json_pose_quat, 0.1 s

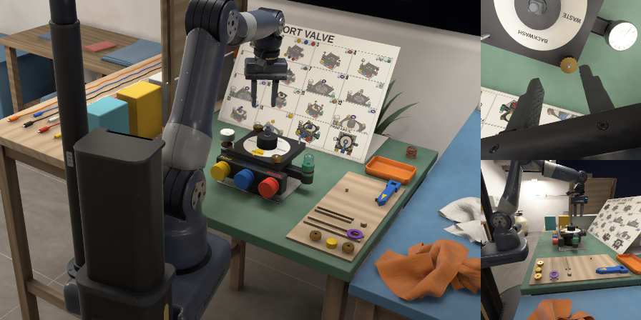R 547 -49 203, 0 0 -100, -40 92 0, 43. Base. Camera -966 -470 870, 84 27 -48, 32 -95 4
{"arm": {"position": [0.547, -0.049, 0.203], "rotation": [0.000, -0.203, 0.979, 0.000], "gripper": 0.043}, "base": [0.000, 0.000, 0.000]}

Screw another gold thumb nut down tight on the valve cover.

{"arm": {"position": [0.507, -0.083, 0.212], "rotation": [0.000, -0.333, 0.943, 0.000]}}
